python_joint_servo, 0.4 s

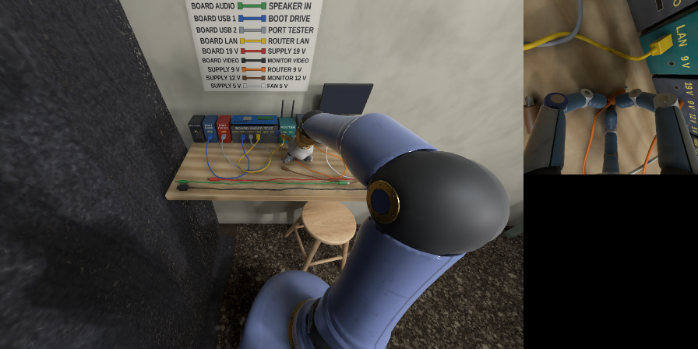R joints 18 6 22 107 -4 35 62, 578 20 6, 55 3 -84, 46 -84 28, 16, tips 0 -15 132, 14 8 132, -14 9 132. Torso joints 261. Base. Head 0 44. Camera 22 151 440, 72 0 -69, 0 -100 0
arm.servo_j([0.322, 0.098, 0.383, 1.862, -0.063, 0.607, 1.082])
arm.gripper.move(0.016)
arm.move_thumb(0.000, -0.015, 0.132)
arm.move_index(0.014, 0.008, 0.132)
arm.move_middle(-0.014, 0.009, 0.132)
torso.move(0.261)
base.move(0.000, 0.000, 0.000)
head.move(-0.001, 0.767)

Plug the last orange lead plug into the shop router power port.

arm.servo_j([0.317, 0.114, 0.381, 1.858, -0.075, 0.596, 1.091])
arm.gripper.move(0.005)
arm.move_thumb(0.000, -0.008, 0.133)
arm.move_index(0.013, 0.007, 0.133)
arm.move_middle(-0.008, 0.004, 0.133)
